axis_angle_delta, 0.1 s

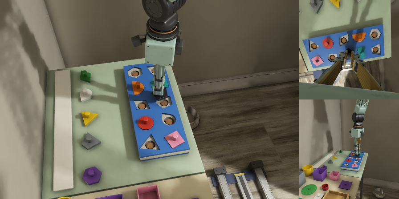R 488 -506 881, 2 -1 -100, -32 -95 1, 16. Camera 639 133 1644, -11 -61 -79, -98 19 0

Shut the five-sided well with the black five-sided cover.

position: -1.1 1.3 -1.4; rotation: 0.30 0.39 0.87 2.3; gripper: 1.1
